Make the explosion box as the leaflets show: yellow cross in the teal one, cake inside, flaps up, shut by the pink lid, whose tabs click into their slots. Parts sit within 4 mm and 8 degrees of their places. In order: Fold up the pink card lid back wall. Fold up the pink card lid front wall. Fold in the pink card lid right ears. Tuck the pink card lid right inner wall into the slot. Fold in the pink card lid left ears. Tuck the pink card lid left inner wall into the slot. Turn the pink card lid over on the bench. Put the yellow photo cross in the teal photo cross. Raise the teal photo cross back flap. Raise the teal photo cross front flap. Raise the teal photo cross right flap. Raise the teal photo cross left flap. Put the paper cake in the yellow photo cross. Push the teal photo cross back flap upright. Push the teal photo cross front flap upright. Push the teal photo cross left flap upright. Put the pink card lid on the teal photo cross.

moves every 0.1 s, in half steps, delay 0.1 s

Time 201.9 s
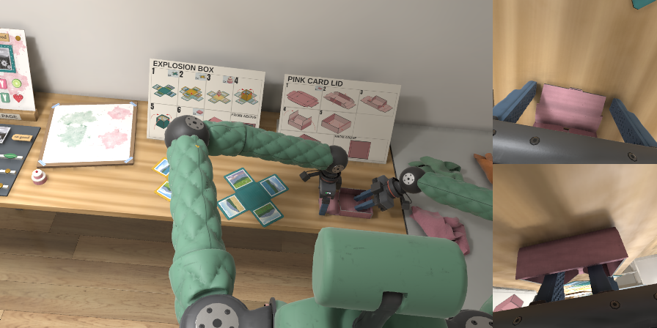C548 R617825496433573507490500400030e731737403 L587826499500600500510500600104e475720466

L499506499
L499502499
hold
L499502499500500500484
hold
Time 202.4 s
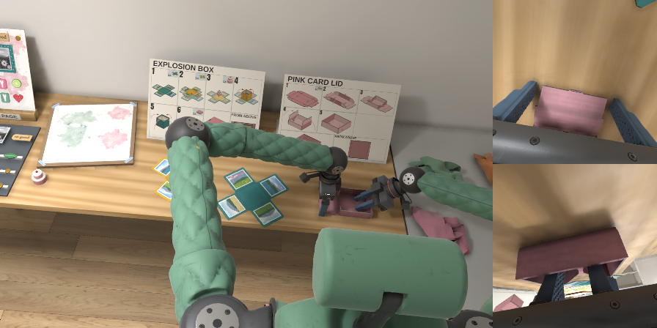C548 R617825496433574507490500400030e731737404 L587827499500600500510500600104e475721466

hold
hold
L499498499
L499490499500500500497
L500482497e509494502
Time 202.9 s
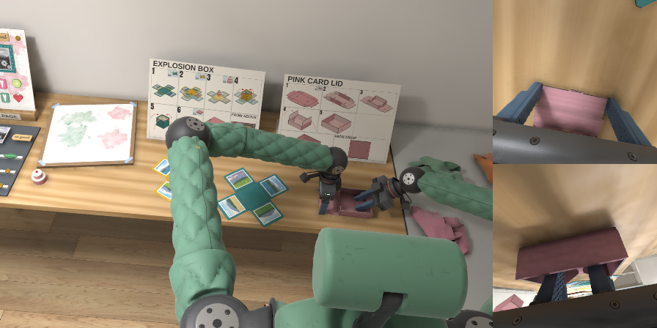C548 R617825496433574507490500400030e731737404 L587827499500600500510500600090e475721466

L503474497
L507470498
L510470498
L513472498
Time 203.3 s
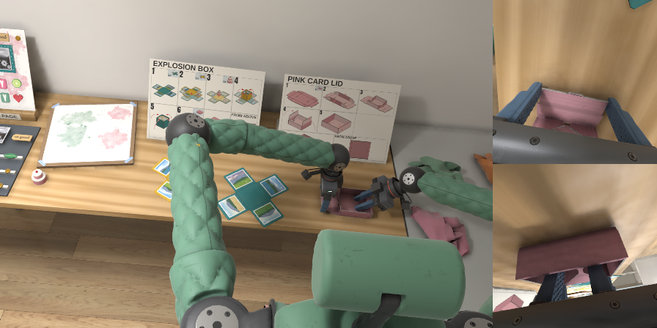C548 R617825496433574507490500400030e731738403 L588822499500600500509500600090e475718466

L515474498
L518476498
L520480496
L517486496500500500514
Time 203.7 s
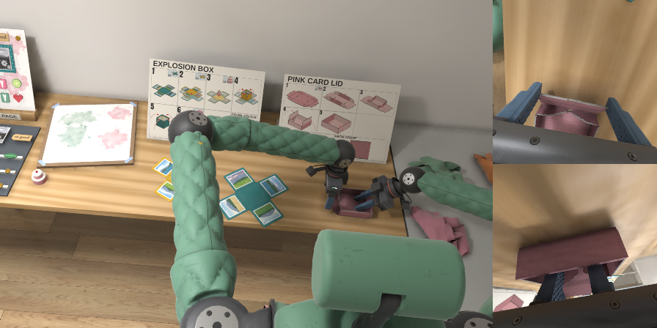C548 R617825496433574507490500400030e731738403 L591818498500600500510500600090e477716467

hold
hold
hold
hold
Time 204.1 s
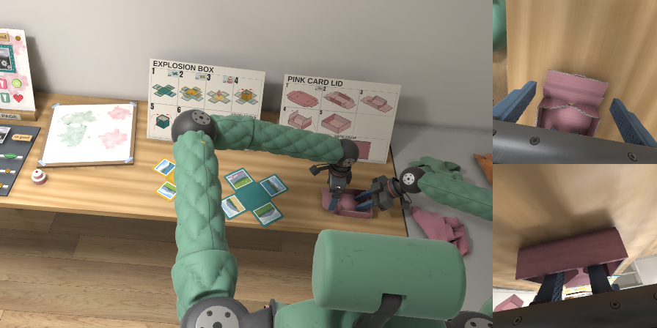C548 R617825496433574507490500400030e731738403 L593816498499600500510500600104e479716467

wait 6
L497498500
hold
hold
hold
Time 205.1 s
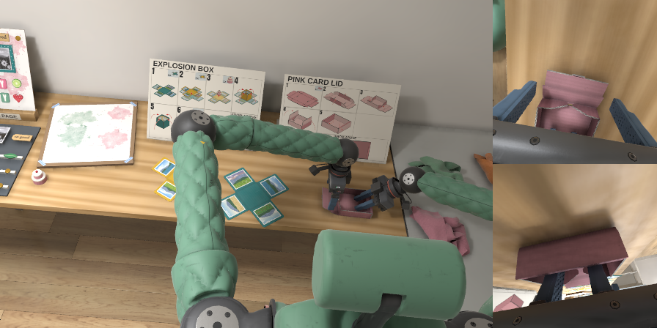C548 R617825496433574507490500400030e731738403 L593817498500600500510500600104e479716467

L467496500501496499460e480502498
Re488506513 L441494500500488497460e454498491
L438496497496462496460e447506490
L460502491493436493460e461518492
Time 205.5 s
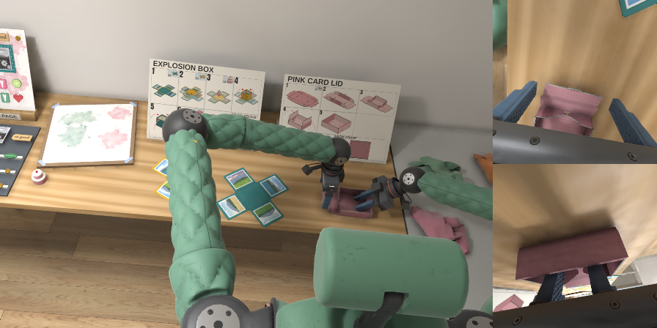C548 R617825496433574507490500400030e731737404 L586816499501600500503500600091e473714466

L476502491491418492460e473518494
L481504491488416492462e471520493
L485504489488416492500
L484504491491416492500
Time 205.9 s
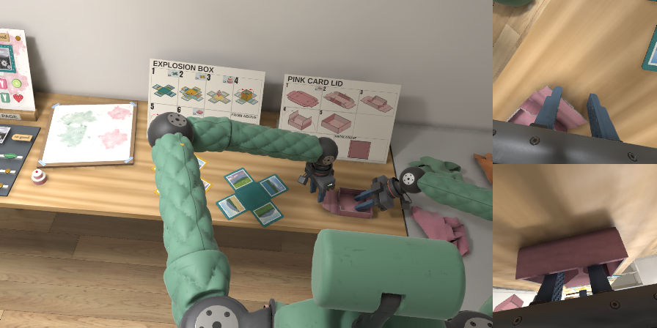C548 R617825496433574507490500400030e731737403 L581817497507600495455507589036e465716464

L483502492491416492500e473518491
L483504492491416492500e471516490
L484504494490416491500e471516490
L485512492491424489500e474524490
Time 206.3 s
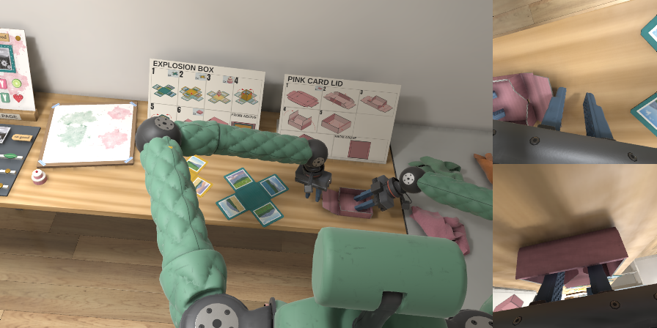C548 R617825496433574507490500400030e731737403 L578818496516599496410516541026e457718462

L497522494492446488500e483534492
L511528497496472486500e497538497
L528520496499490486500
L539494495503496484500
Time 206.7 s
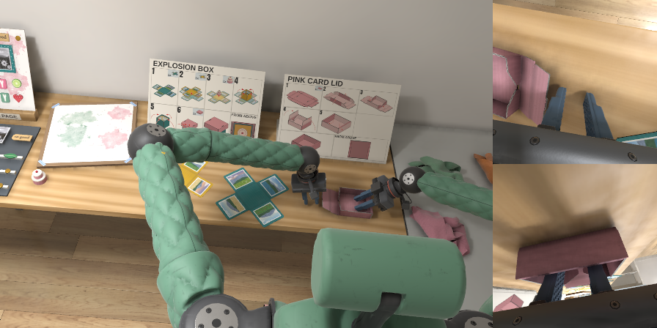C548 R617825496433574507490500400030e731737403 L578823495525597498404525510026e452723460

L545478495508498483500
L546480493509498478500
L552486493509496478500
L546486493509496481500e511520502
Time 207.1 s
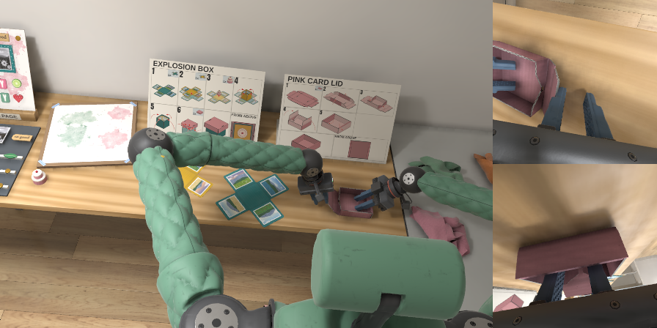C548 R617825496433574507490500400030e731737403 L586821494536593502407536509026e452726459

L541484494510496482500e513512504
L539486495511494485500
L535494494511494488500
L532498494512494489500
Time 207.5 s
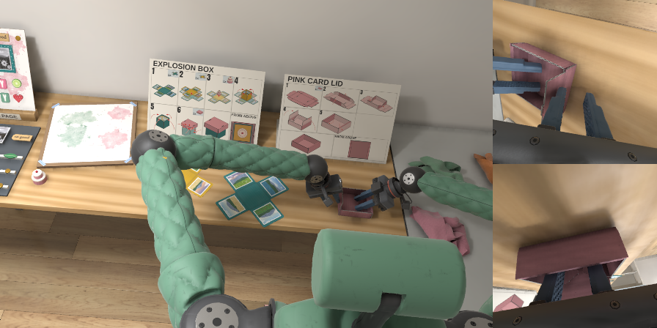C548 R617825496433574507490500400030e731737403 L595818493547588510412546508026e453729460

L532500494514492494500
L532500494516492501500
L524504495516494515500
L510508495517494526500e562482521
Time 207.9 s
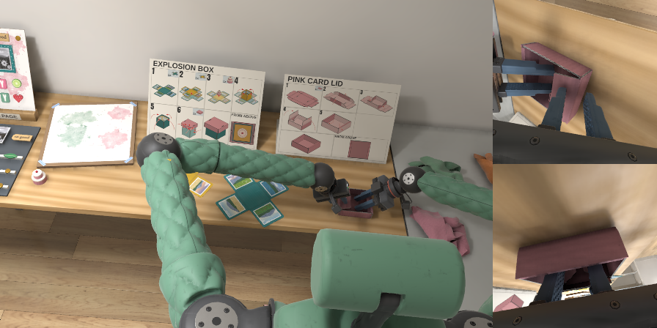C548 R617825496433574507490500400030e731737403 L602818493549584520413549508026e457732461

L503508497517494532500e569474522
L500510497519494533500e570476521
L499510499519496533500e575478519
L497510497520496534500e576476518
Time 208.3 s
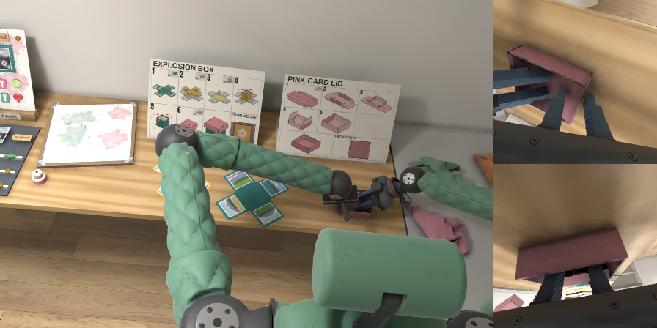C548 R617825496433574507490500400030e731737403 L604820492529589535404527510026e468727465

L499508499520496534500e580478516
L497510497520498532500e583484513
L497514497514498523500
L496516499509498514493
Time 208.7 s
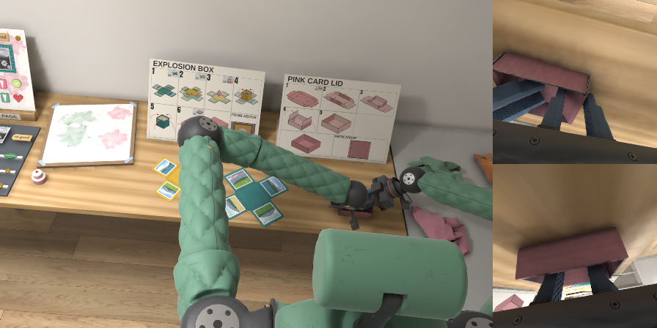C548 R617825496433574507490500400030e731737404 L604822492509588548401505510026e483721467

L492512500
L489506501500500503487
L489498501
L490498499501500501492
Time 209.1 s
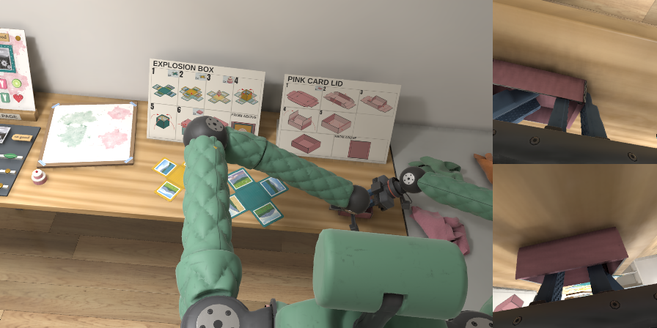C548 R617825496433574507490500400030e731737404 L603825492505587550400501509015e486722468

hold
L496498499500500500497
hold
hold
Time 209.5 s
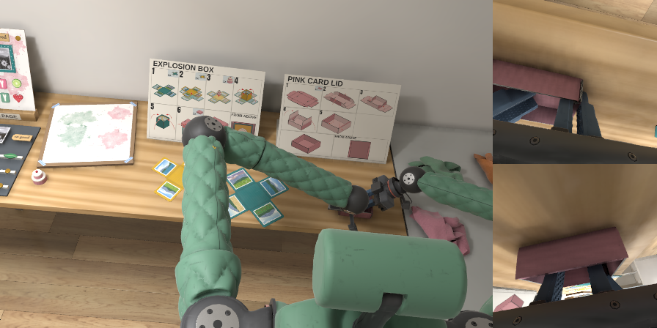C548 R617825496433574507490500400030e731737404 L602824492505586550400500509007e486721468

R491488498500500497470
R485464502
R471446514
R460448523e474486538
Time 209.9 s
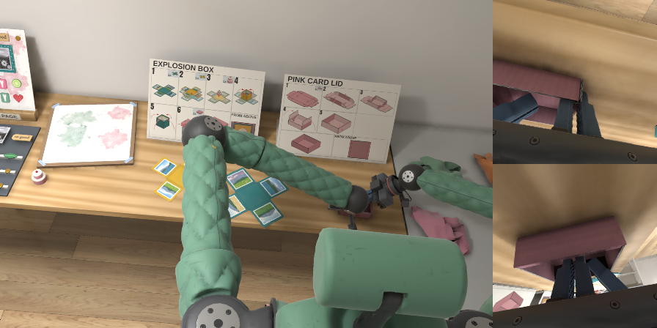C548 R615821497433574506490500400000e731736404 L602824493505586550400500509007e485721468

R449460532e463492550
R448474537e457500553
R456492530e461510546
R468508517
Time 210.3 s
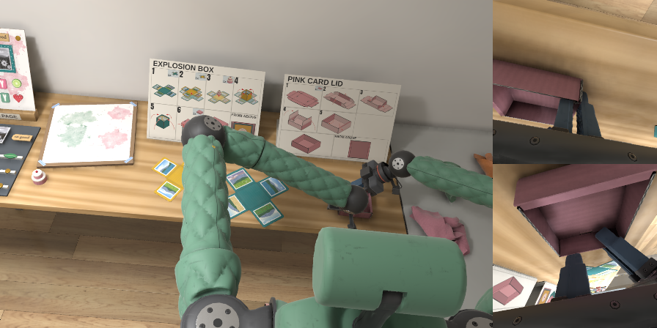C548 R606814504434574506490500400000e725733412 L602824492505586550400500509007e485721468

R482516505
R492514500
R497512497
R497512497
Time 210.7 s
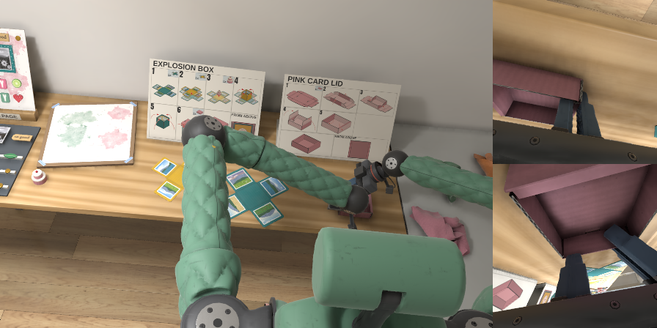C548 R603817506434574506490500400000e722734415 L602824492505586550400500509007e485721468

R497518497
R497522497 L499498499499500501508
R499524499
hold
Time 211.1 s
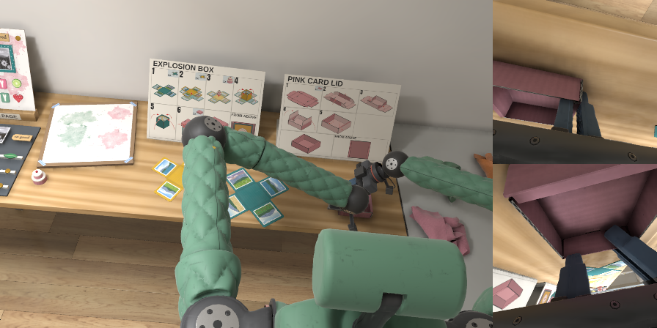C548 R603817506433574507490500400000e722735415 L602824492505586550400500509007e486721468

hold
R497518497500500497500 L499498499
hold
R498518496
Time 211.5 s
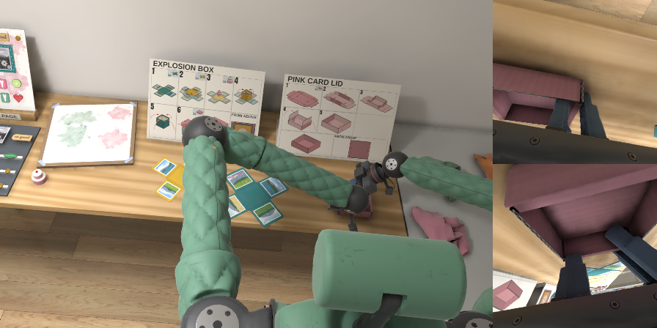C548 R603818506432573506491500400000e722736415 L602825492504587550400500509015e486721468

hold
hold
R496498496 L496474499501500499509e500490500
R497480497e491498510 L496452499501502499500e494472500
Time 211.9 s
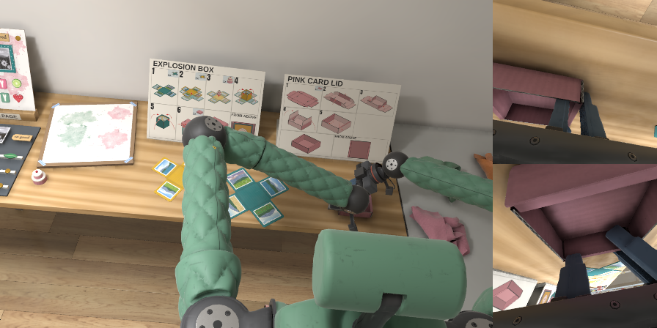C548 R603818506432573507490500400000e722737415 L602824492504587550400500509015e486722468

R515464495e504484498 L494442500500510500500e484464499
R542460489e520484481 L490450499500522500500e476468500
R570468477501500501500e536494457 L485458505500542500500e457466494
R583488465502500504540e544510443 L482472508500562500500e440468492
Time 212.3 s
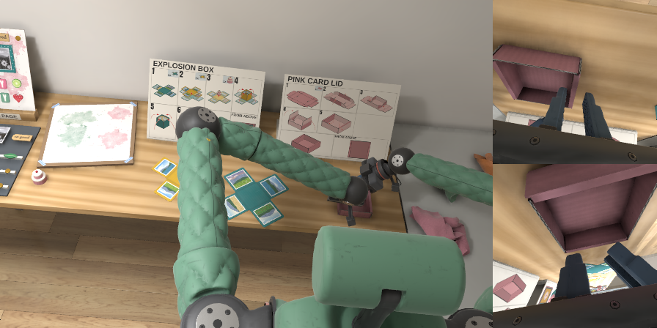C548 R608813505433574507490500400000e725732413 L601814493510587549402500520024e482714467

R574502454500500506540 L479478511500572500500e437470486
R557508455499500507540 L478480512500576500540e441464484
R528506469500500506540 L476480511499574499540e450456484
R509502487500500503540 L476480508499572499540e470446486
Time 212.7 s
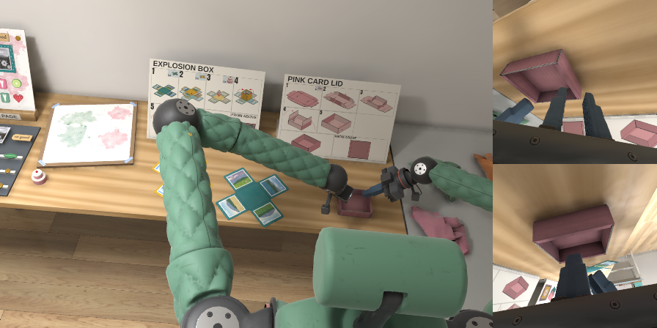C548 R621813497430571507490500400000e734733399 L597811495529587540420499560024e468705464

R497496497500498500540 L478482507500564500540e498434490
R497498497500500500540 L482484505500554500540e514440494
R499498499500500500540 L485486502500548500540
R500498497500500500540 L485486502500548500540e473528497
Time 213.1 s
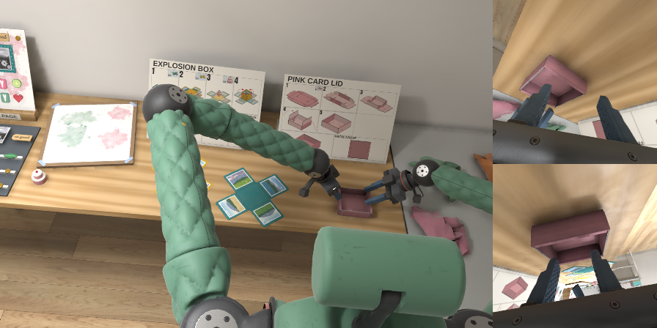C548 R623814496429570507490500400054e735734397 L593807497546587520459500591077e464691461

R497496497500500500540 L480486501500548500523e446582497
R496496499500500500526 L477488501500548500500e435618495
R496496499 L479488500500546500500e449620494
L482488502500544500500
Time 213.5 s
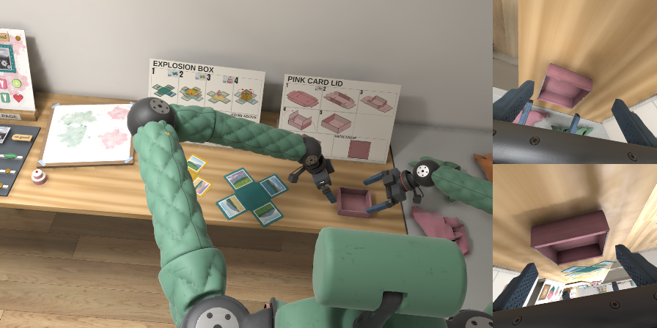C548 R623813496429570507491500400110e735734397 L589804498550587504491500600110e454701460

L489490501501532499500
L497492497501514499500
L498496496500504500500
hold
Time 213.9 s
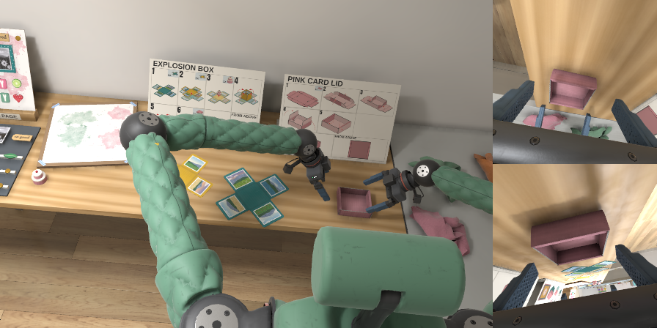C548 R623813496429570507491500400110e736734397 L588803499550587495509500600110e448712458

hold
hold
hold
R491514498
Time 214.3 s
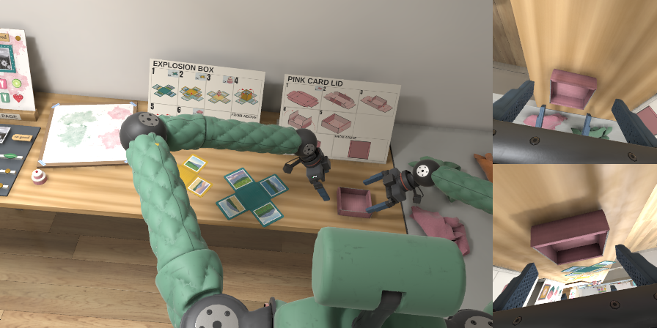C548 R623813496429570507491500400110e736734397 L587803499550587495510500600110e448712458

R487528499
R489538498
R494536497
R497534497
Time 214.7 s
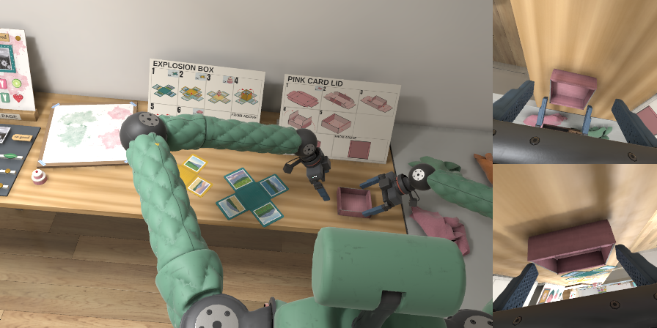C548 R621820496429570506491500400110e734737398 L588803499550587495510500600110e448712458

R499528499e487518515
R499514499
hold
hold
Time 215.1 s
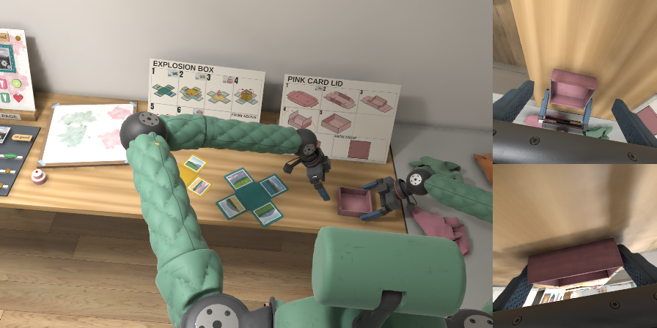C548 R621825496429570507491500400110e733739399 L588803499550587495510500600110e448712458

R499498499501500499488
hold
hold
hold
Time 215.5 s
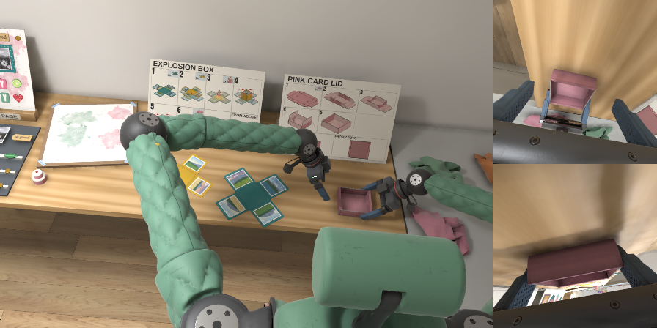C548 R621825496429571507491500400100e733739399 L588803499550587495510500600110e448712458

R497496497
R497496497500500500496
hold
hold
hold
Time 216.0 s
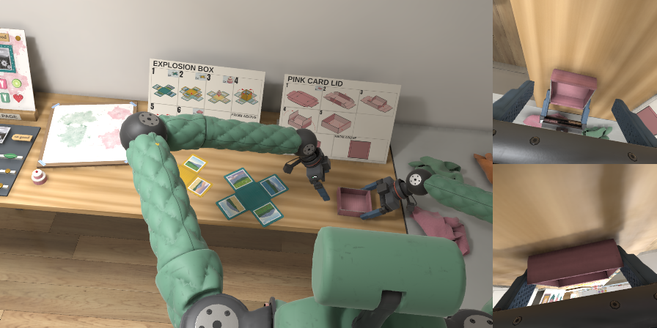C548 R621825496429570507491500400100e733739399 L588803499550587495510500600110e448712458

hold
hold
R498496496
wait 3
R503464494 L504494496500500497500
R507428490499502499500 L510492495500500492500
